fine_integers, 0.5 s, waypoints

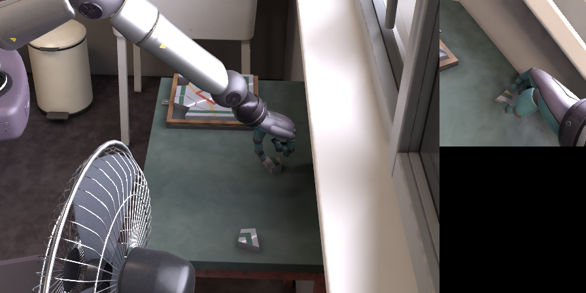R 677 -141 42, 2 0 -100, 100 6 2, 26, tips 15 18 124, 15 75 125, 6 43 74, -10 41 66, -21 39 60. Base. Camera 235 -1382 1052, 20 77 -60, 97 -24 1
67705,-14124,4194,21468,22753,273,2615,1513,1798,12427,1491,7507,12507,648,4318,7420,-979,4071,6552,-2139,3875,5989,0,0,0

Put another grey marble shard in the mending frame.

67680,-14072,2515,21467,22751,278,2614,1522,1778,12428,1492,7469,12506,649,4332,7340,-969,4056,6519,-2171,3979,5863,-26,0,0
